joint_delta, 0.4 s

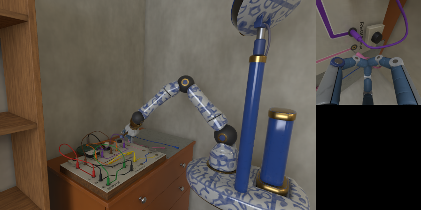R joints 1 38 27 101 -88 47 115, 661 72 1000, 62 -35 -70, 61 -35 71, 0, tips 0 -9 131, 7 2 134, -8 2 134. Torso joints 573. Base. Camera -158 940 1439, 55 -81 -18, -82 -57 4

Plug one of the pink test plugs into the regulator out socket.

R507503494509469470558499t500502499i491497494m508497495 B500500500
